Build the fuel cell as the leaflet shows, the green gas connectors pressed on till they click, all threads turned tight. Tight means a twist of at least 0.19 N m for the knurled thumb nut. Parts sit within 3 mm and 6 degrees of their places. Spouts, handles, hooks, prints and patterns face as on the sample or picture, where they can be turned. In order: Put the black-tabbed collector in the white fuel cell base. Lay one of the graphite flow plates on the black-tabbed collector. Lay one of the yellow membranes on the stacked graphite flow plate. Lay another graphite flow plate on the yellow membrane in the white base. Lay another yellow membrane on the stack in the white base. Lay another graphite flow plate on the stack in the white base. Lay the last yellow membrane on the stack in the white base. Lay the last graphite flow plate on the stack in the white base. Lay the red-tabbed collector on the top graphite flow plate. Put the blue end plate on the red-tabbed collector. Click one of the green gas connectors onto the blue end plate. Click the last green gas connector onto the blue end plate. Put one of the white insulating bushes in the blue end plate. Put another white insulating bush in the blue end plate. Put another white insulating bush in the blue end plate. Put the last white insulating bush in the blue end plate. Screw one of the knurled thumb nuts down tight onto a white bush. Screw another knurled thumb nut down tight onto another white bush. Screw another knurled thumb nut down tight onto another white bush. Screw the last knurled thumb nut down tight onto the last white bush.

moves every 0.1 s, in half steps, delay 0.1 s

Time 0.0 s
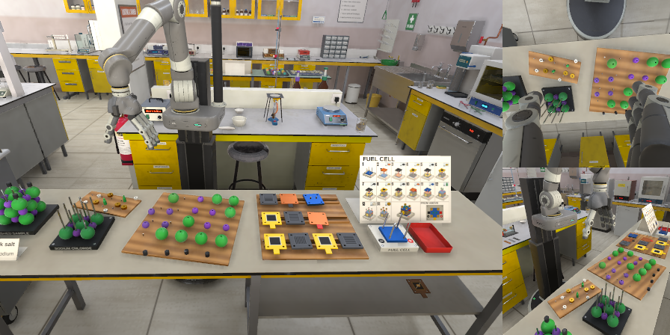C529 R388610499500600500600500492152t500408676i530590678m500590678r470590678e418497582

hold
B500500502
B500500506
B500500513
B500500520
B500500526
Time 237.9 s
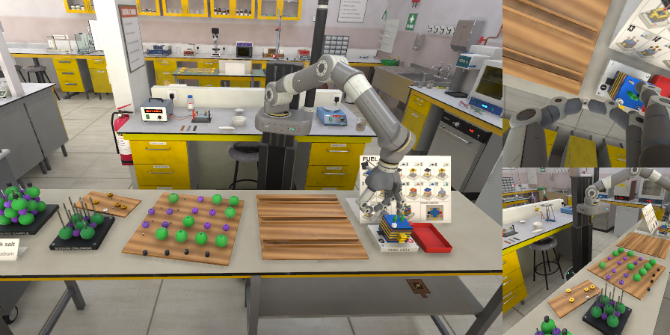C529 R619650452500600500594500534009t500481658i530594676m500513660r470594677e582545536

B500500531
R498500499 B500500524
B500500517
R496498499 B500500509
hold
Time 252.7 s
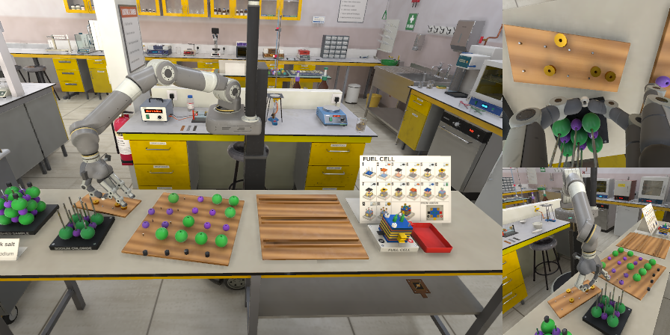C529 R355667486503600499599497485009t500481658i530608671m500513660r470608670e408557555

R529420494502482504500i500497502r500495503
R521442495502488501500i500495503r500496502
R511466498500492500500
R504488501
Ri500498501r500497501
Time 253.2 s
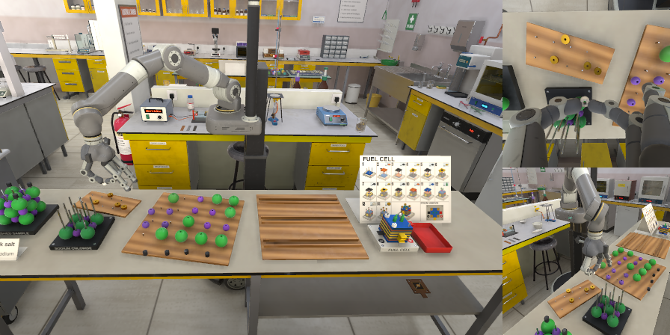C529 R360650485500600499600500498009t500481658i530604673m500513660r470600674e415543558

R500500500
hold
Ri500498501r500497501 B498500500
B492500500
B484500500
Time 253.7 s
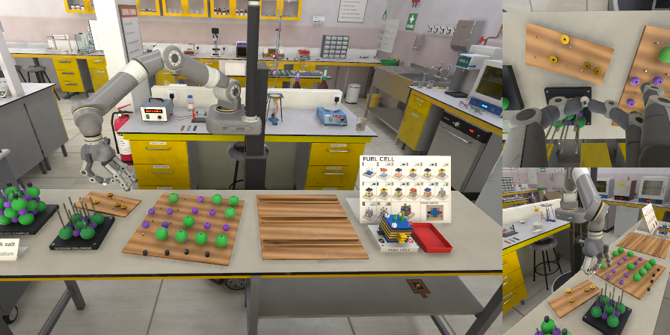C529 R361651485500600500600500498009t500481658i530602674m500513660r470596676e416542558

B475500500
Ri500498501 B467500499
B460500499
B453500499
B447500499
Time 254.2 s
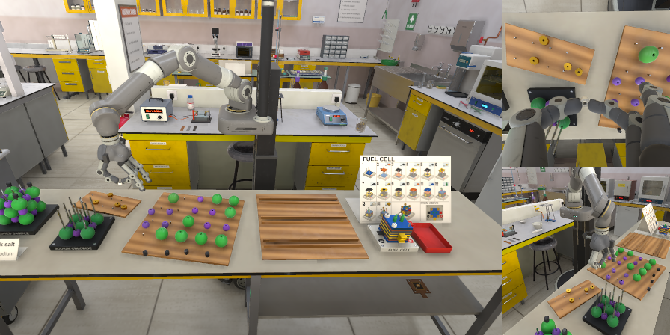C529 R378651486500600500600500498009t500481658i530600675m500513660r470595676e431543558

B442500499
B438500499
B435500499
B433500499
B432500499
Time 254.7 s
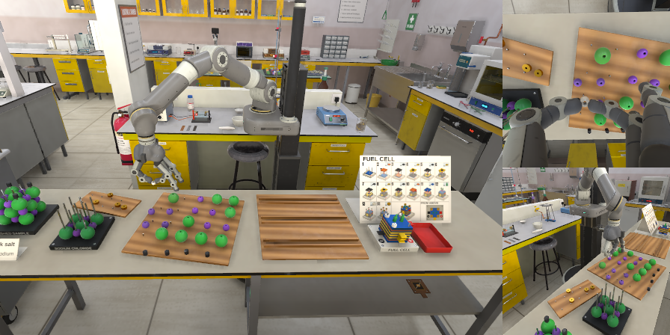C529 R412650488500600500600500497009t500481658i530599675m500513660r470595676e463543560

B432500499
B433500499
B436500499
B439500499
B443500499
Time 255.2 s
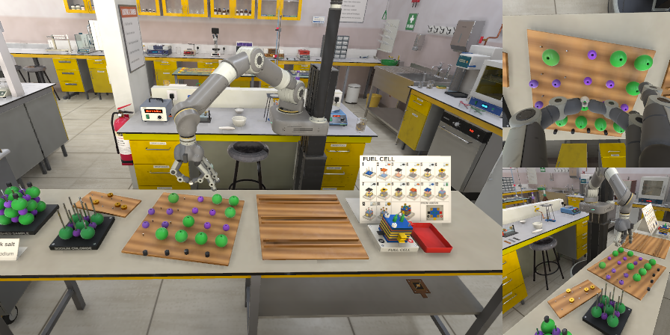C529 R449650490500600500600500497009t500481658i530599675m500513660r470595676e501542562

B448500499
B455500500
B461500500
B469500500
B477500500
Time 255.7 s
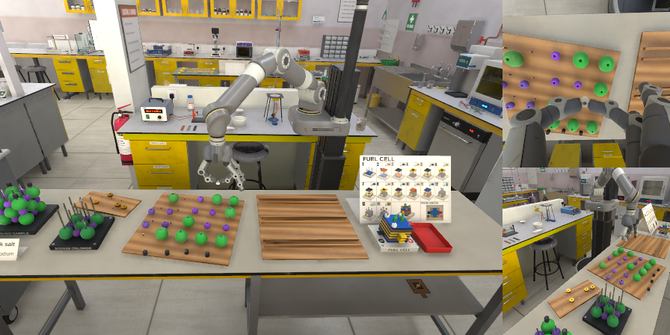C529 R474650491500600500600500497009t500481658i530599675m500513660r470595676e528542563

B485500500
B493500500
B498500503
B500500512
B501500522
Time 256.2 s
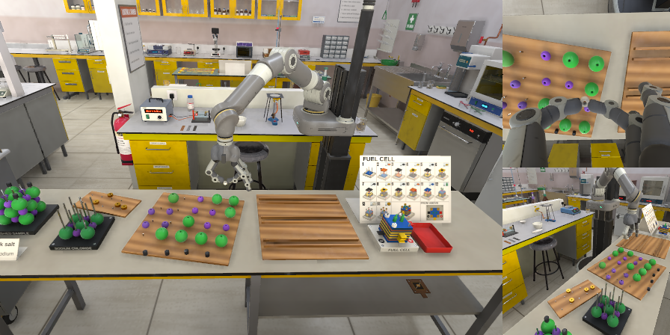C529 R480651491500600500600500498009t500481658i530599675m500513660r470595676e536542563

B501500532
R502500497 B500500541
R501500498502500501500 B500500548
R503498500 B500500555
B500500562
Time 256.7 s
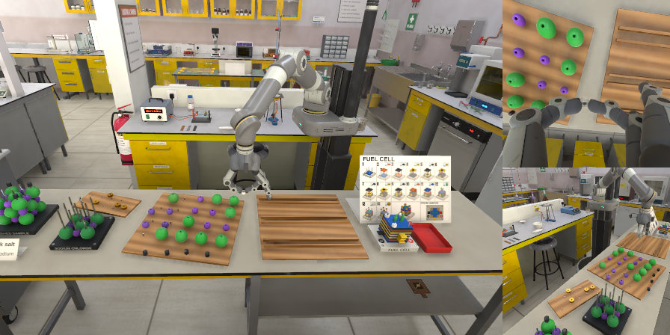C529 R502650473500600500599500512009t500481658i530599675m500513660r470595676e545543554

R503500500 B500500568
B500500572
B500500575
B500500578
B500500578
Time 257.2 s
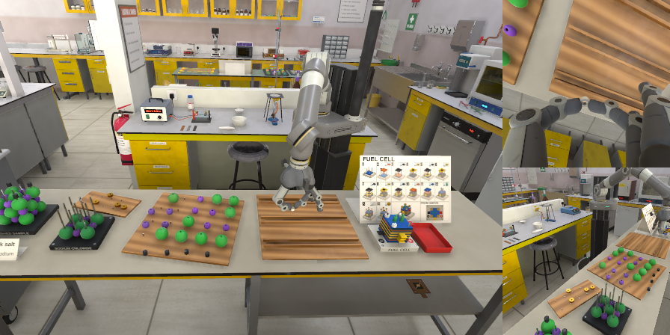C529 R549651450500600500592500539009t500481658i530599675m500513660r470595676e567543540

B500500578
B500500577
B500500574
B500500570
B500500565
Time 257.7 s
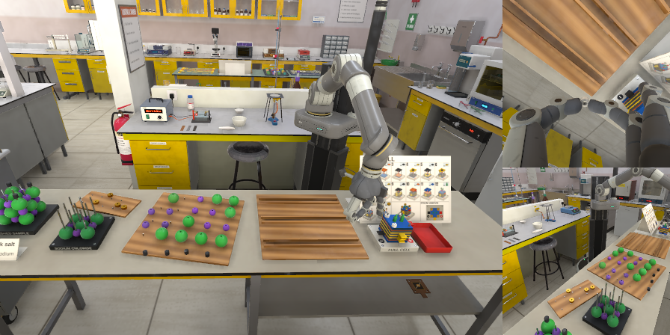C529 R604651441500600500577500564009t500481658i530599675m500513660r470595676e594543532

B500500559
B500500552
R497498500 B500500544
B500500536
R496500499 B500500527
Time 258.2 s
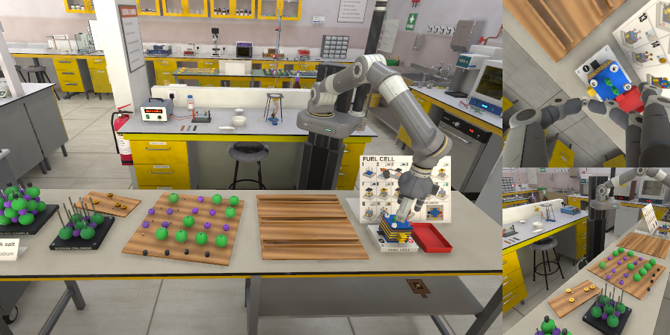C529 R642650445499600500562500579009t500481658i530599675m500513660r470595676e616543532

B500500517
R496500499 B500500507
hold
hold
hold
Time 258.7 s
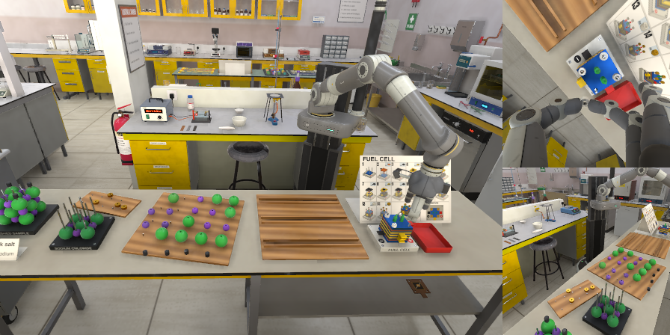C529 R649650446500600500558500581009t500481658i530599675m500513660r470595676e621543533

hold
R507508510501500498500
R517518520505498496500
R519528521505496496500
R515536516505498496500
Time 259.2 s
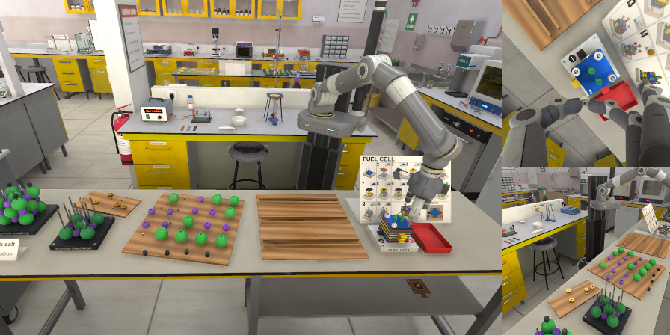C529 R652653449501600502557497582009t500481658i530599675m500513660r470595676e621543532

R510530510
R503520502501500498500
R502508501
R499504502
hold
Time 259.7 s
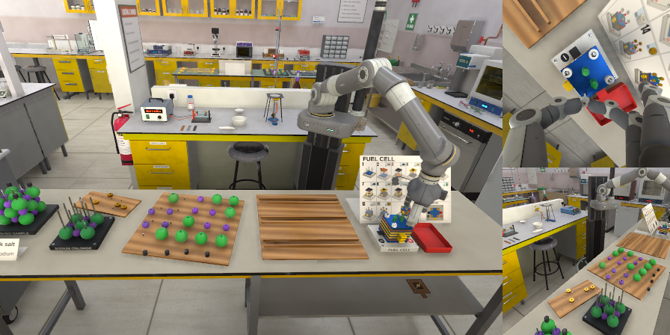C529 R653659451503600504557495582009t500481658i530599675m500513660r470595676e621546531

Rt500504498i500499500m500492495
hold
hold
R502502501i500497501
R502504501
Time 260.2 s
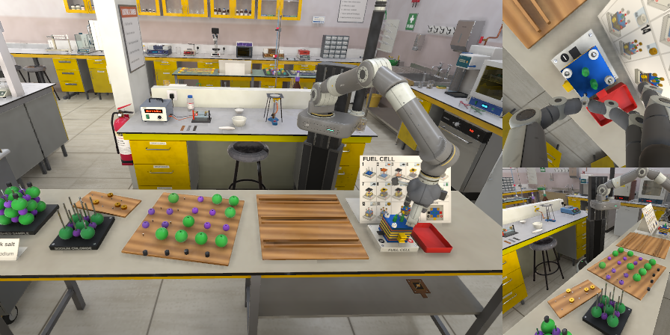C529 R653659451503600504557495582009t500481658i530598675m500513660r470595676e621546531

R502504501
R500504500
R500508500
R500510500
R500512500
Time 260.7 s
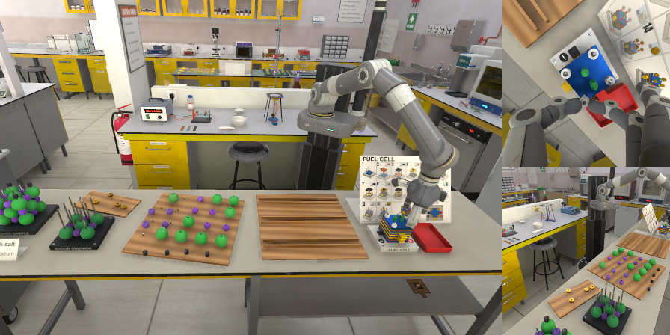C529 R654661451503600504557495582009t500481658i530595676m500513660r470595676e621547530

R500512500
R500516500
R500516500
hold
R500502500
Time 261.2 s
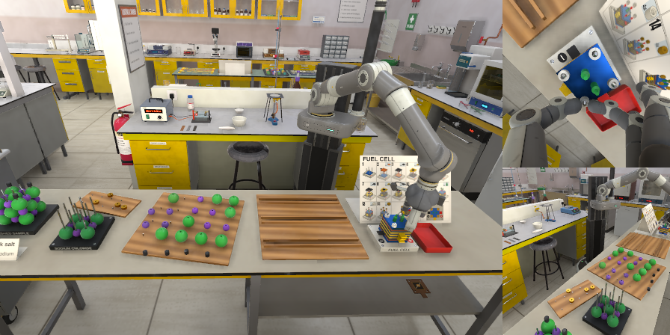C529 R654665451503600504557495582009t500481658i530595676m500513660r470595676e621549529

hold
hold
R499500502t500502499m500496498
R500496500t500500501m500499500
R500488500t500498500m500502500
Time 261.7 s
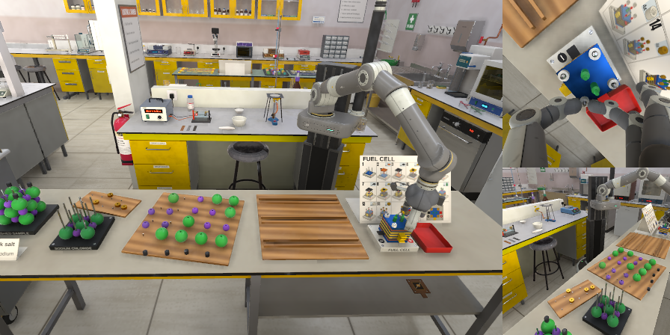C529 R654665451503600504557495582009t500480658i530595676m500513660r470595676e621549530

R500476500t500497500m500503500
R499456502496500502500t500495499i500504498m500507500r500504498
R499442502495500504500t500492499i500515492m500512500r500515492
R500446503495500504500t500494499i500520489m500510500r500520488
R500460500t500496500i500519488r500519488
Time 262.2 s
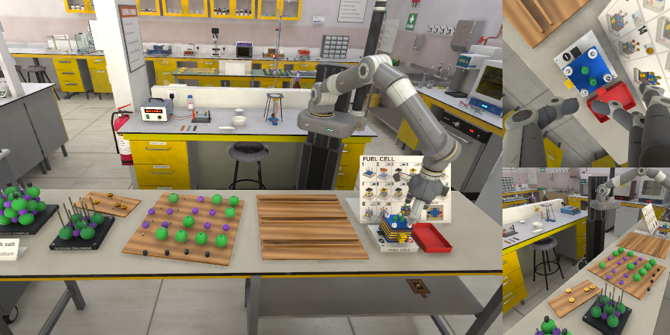C529 R654654451501600501557498582023t500475658i530604672m500521660r470603672e621543533

R500480500499500502500i500514490r500516489
Ri500506495
Ri500505496r500506495
Ri500505496r500502498
Rr500501498
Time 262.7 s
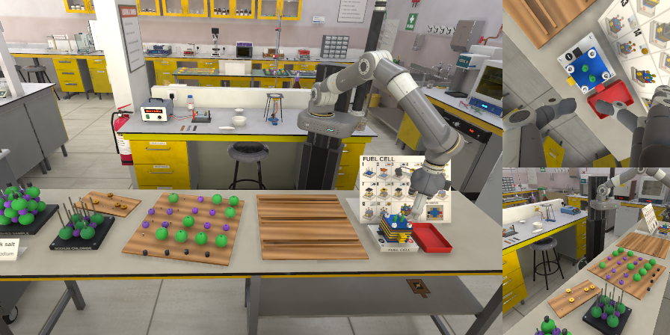C529 R654651451500600500557500582030t500472658i530620661m500525660r470622659e621540535

Rt500493508m500508507r500504496
Rt500476518i500503497m500528518
Rt500453520i500503497m500550519r500505496
Rt500447512i500504497m500555510r500505496
Ri500505496
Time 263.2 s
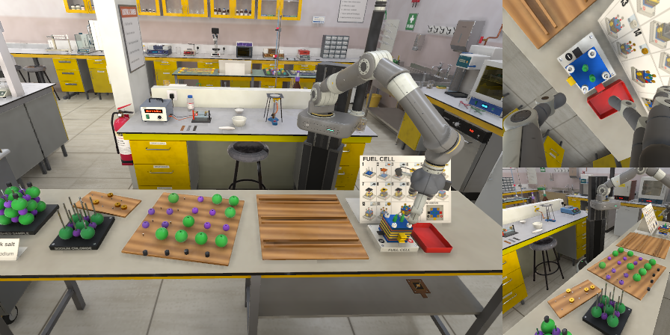C529 R654651451500600500557500582096t500442678i530621660m500562680r470623659e622540535

Rt500476497i500503497m500519497r500501499
Rt500488497r500501499
hold
R498498499500502500500t500501499m500496500r500501499
R495498496500514500500t500511499m500488500
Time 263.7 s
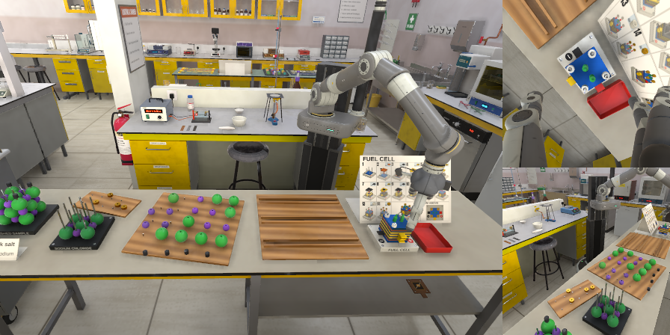C529 R654651451500600500557500582152t500408676i530622660m500590678r470624658e622540535

R492500494500526500500m500488500
R492500491500532500500t500510499m500489500
R490500490500532500500t500508499m500489499
R490500490500532500500t500508500m500489500
R490500490500532500500t500507500m500489500
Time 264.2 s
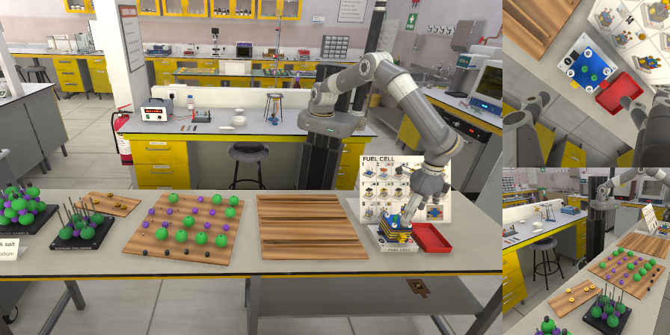C529 R652651449500600500576500564125t500423676i530622660m500571678r470623659e622541534

R489500492500534500500t500507500m500488500
R489500492500534500500t500507500m500488500e512506501
R490500490500532500500t500508500m500488500e512506501
R492500491500532500500t500508500m500488500
R489500492500532500500t500509500m500488500
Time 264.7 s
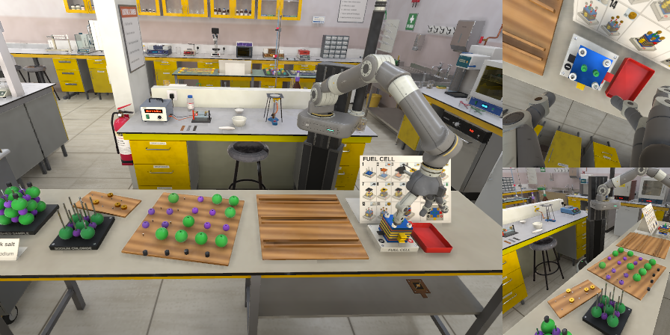C529 R649651446501600500593499537098t500433676i530622660m500554678r470623659e624543534

R489498492500530500500t500509500m500488500
R495498494500518500500t500510500m500488500
Rt500510500m500488500
Rt500510500m500488500
Rt500510500m500489500
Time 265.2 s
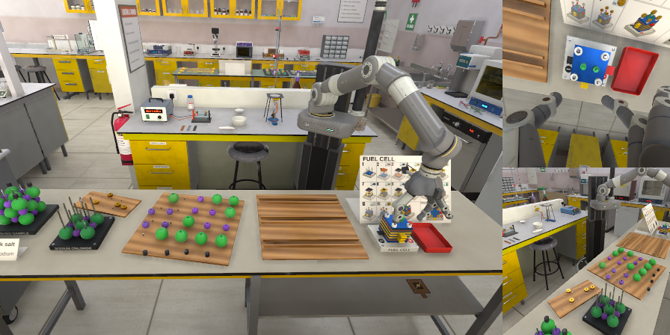C529 R647651444500600500598500519068t500445676i530622660m500536678r470623659e625544533

Rt500511500m500495500
Rt500512500m500496500
Rt500512500
Rt500513500
Rt500508500
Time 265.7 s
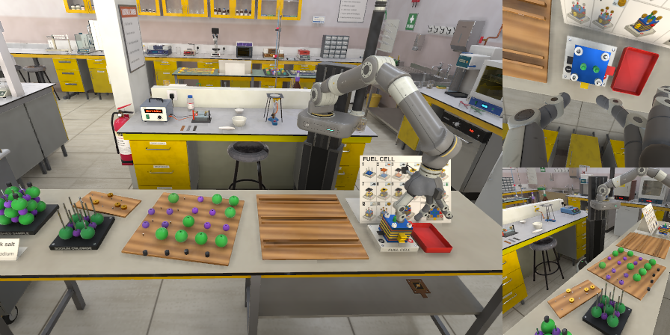C529 R647651444500600500598500520044t500460676i530622660m500528678r470623659e625544533

Rt500503499i500502498m500494499r500501499
Rt500503499i500503497m500499500r500502498
Rt500503499m500498499
Rt500506499i500502498m500496499r500501499 B500500494
Rt500504500i500504496m500502500r500503497 B500500484
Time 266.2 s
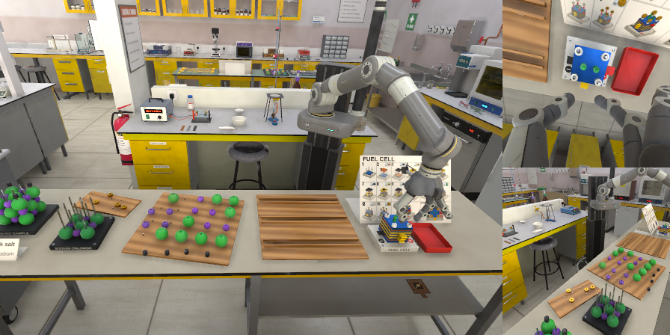C529 R647651444500600500598500520034t500468676i530621661m500525678r470622660e625544533

Rt500501500i500504497m500499500r500502498 B500500473
R496500499500500500500t500501501i500505496m500504501r500504496 B500500464
Ri500505496r500505496 B500500455
R497500500i500502498 B500500447
Rr500503497 B500500441
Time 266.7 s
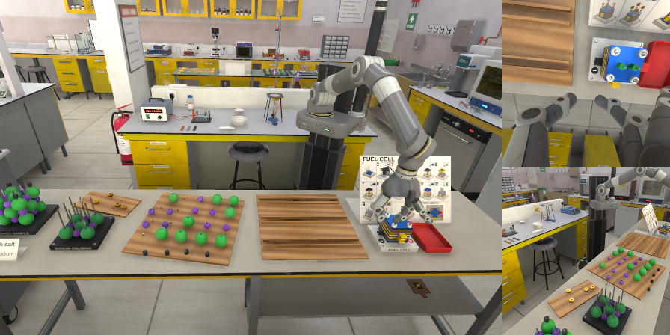C529 R622651441500600500600500507032t500471676i530624658m500526678r470623658e614544532

B500500435
R499498502 B500500430
B500500426
B500500423
R499500502 B500500422
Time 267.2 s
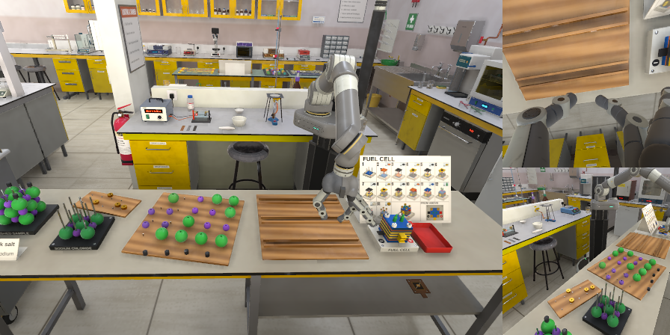C529 R572651443500600500598500480033t500471676i530625657m500527678r470625657e589544533

R499500502 B500500422
B500500423
B500500426
B500500430
B500500435
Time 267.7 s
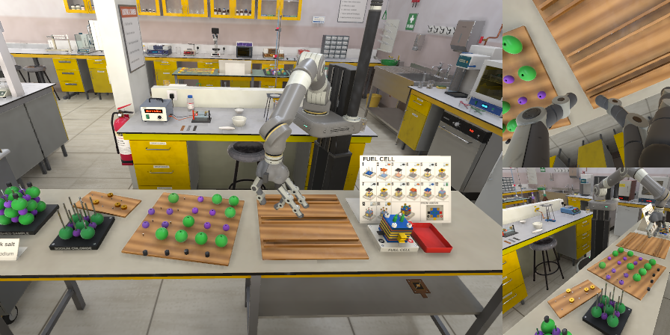C529 R519651462500600500588500452033t500471676i530625657m500527678r470625657e561544543

B500500441
B500500448
R501500498 B500500456
B500500466
R504500498 B500500475
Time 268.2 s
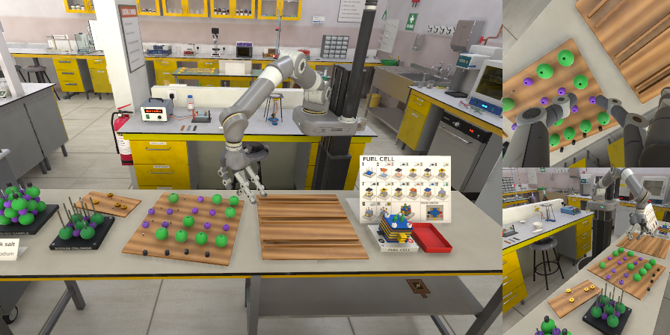C529 R487651483501600500576500435033t500471676i530625657m500527678r470625657e544544555

B500500484
R503498500
B505500499
B515500501
B525500501
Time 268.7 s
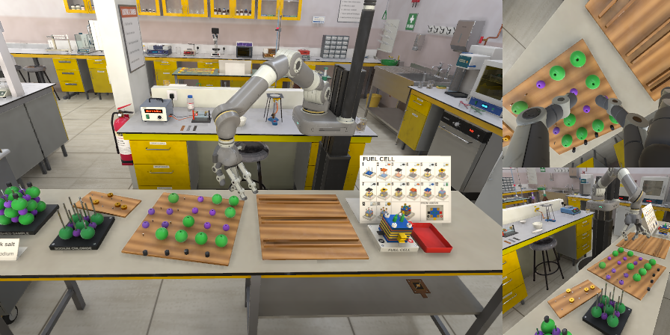C529 R481650488500600500573500432033t500471676i530625657m500527678r470625657e540544558

B534500501
B543500501
B550500501
B557500501
B561500500
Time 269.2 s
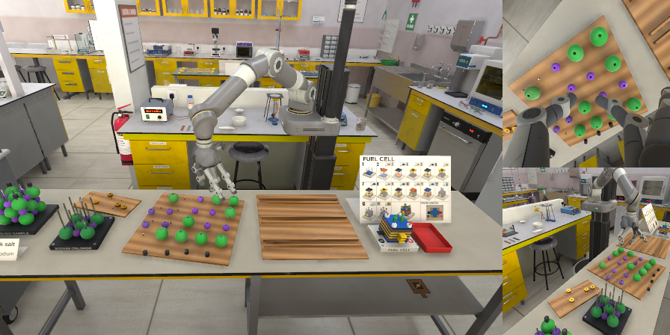C529 R458651486500600500574500432033t500471676i530625657m500527678r470625657e519544556

B564500500
R500500500 B565500501
B566500501
B564500501
B560500501
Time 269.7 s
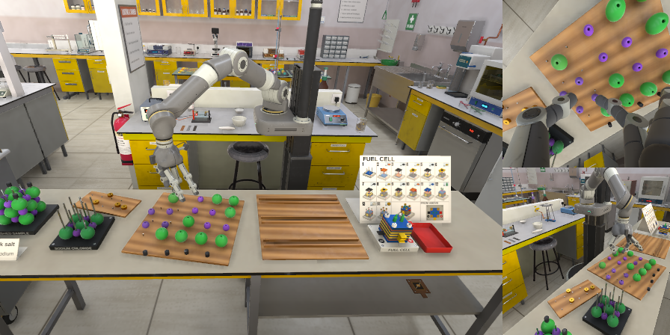C529 R422651483500600500574500432033t500471676i530625657m500527678r470625657e484544553

B555500500
B549500500
B542500500
B533500500
B523500500
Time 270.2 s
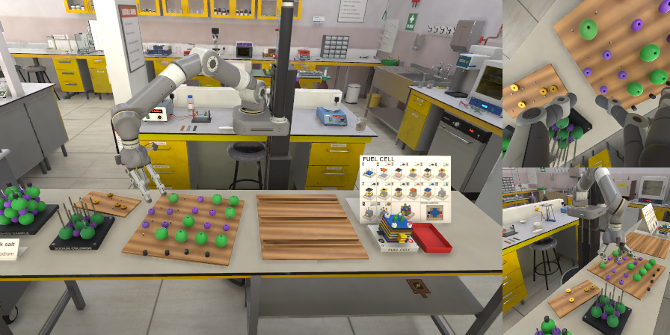C529 R394651480501600500574500433033t500471676i530625657m500527678r470625657e455544551

B513500501
hold
hold
hold
hold
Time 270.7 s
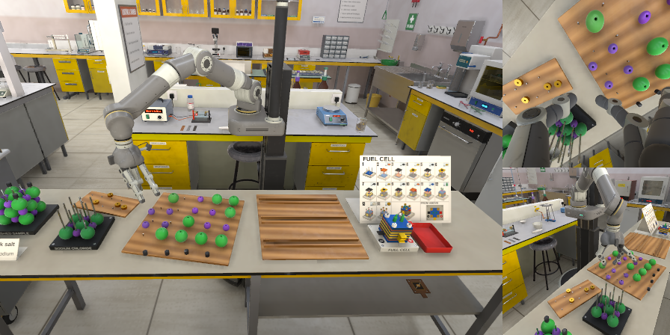C529 R390651480500600500574500433033t500471676i530625657m500527678r470625657e448544550

hold
hold
hold
R488508506500508500500
R475520514500516500500
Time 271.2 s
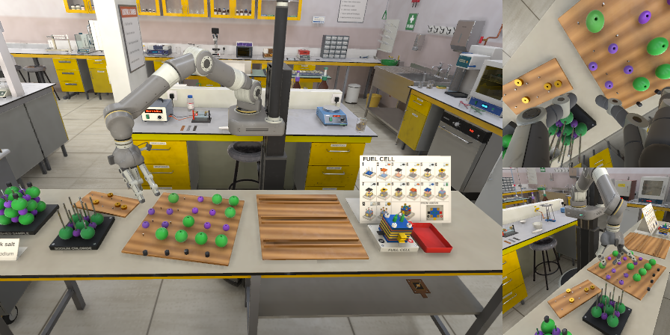C529 R390651480500600500573500432033t500471676i530625657m500527678r470625657e448544550

R465530521500524500500
R458536524500530500500
R455540524500532500500
R454542526499532502500
R454544526499532502500
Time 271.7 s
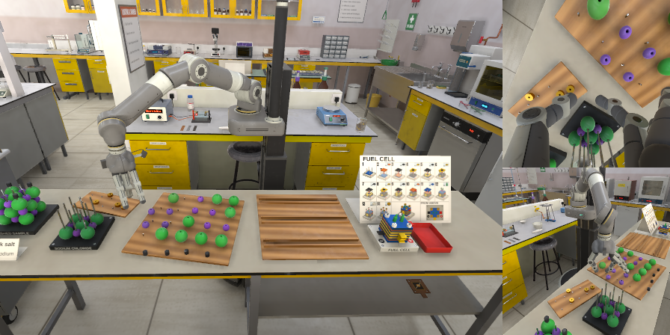C529 R379660486501600500553500415033t500471676i530625657m500527678r470625657e443551550

R458544524500532500500
R463544520500530500500
R474542515499526502500
R487530508499516502500
R496516502
